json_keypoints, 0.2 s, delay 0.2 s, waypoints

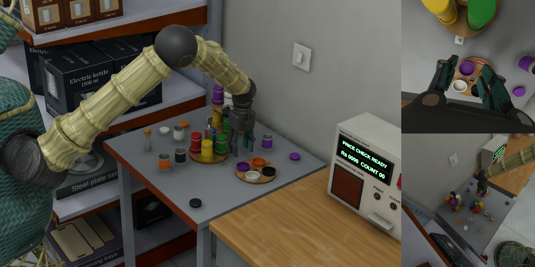R 764 -378 86, 0 0 -100, 97 -24 0, 53. Base. Camera -626 -1546 1223, 61 60 -51, 70 -71 1
{"arm": {"points": [764.0, -378.1, 205.8, 728.7, -369.5, 85.8, 799.3, -386.9, 85.8]}, "base": [0.0, 0.0, 0.000]}

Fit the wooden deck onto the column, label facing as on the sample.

{"arm": {"points": [760.5, -397.5, 173.8, 726.6, -386.8, 53.6, 795.6, -409.2, 54.0]}, "base": [0.1, 0.0, 0.000]}
